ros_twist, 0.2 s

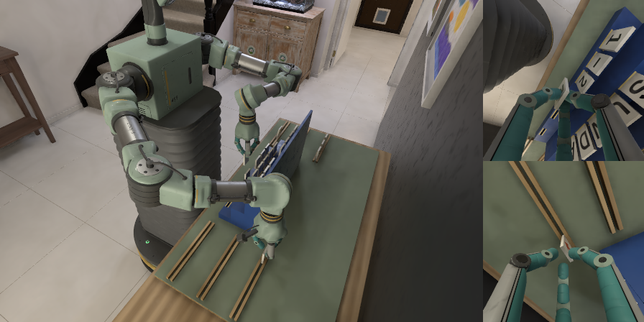R 599 -276 88, 5 0 -100, -49 87 -3, 19, tips 0 -18 146, 16 9 147, -15 8 146. L 363 41 111, 6 0 -100, 51 86 3, 2, tips 0 9 145, 11 -5 146, -6 -1 145. Base. Camera 704 -700 804, -33 67 -67, 88 48 4

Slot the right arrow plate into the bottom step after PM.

right_twist: {linear: {x: 0.000, y: -0.002, z: 0.000}, angular: {x: 0.00, y: 0.00, z: 0.00}}
right_gripper: {position: 0.020}
right_thumb: {thumb_x: 0.000, thumb_y: 0.000, thumb_z: 0.000}
right_index: {index_x: 0.000, index_y: 0.000, index_z: 0.000}
right_middle: {middle_x: 0.000, middle_y: 0.000, middle_z: 0.000}
left_twist: {linear: {x: 0.049, y: -0.218, z: -0.006}, angular: {x: 0.00, y: 0.00, z: 0.00}}
left_gripper: {position: 0.000}
left_thumb: {thumb_x: 0.000, thumb_y: 0.000, thumb_z: 0.000}
left_index: {index_x: 0.000, index_y: 0.000, index_z: 0.000}
left_middle: {middle_x: 0.000, middle_y: 0.000, middle_z: 0.000}
cmd_vel: {linear: {x: 0.000, y: 0.000}, angular: {z: 0.00}}
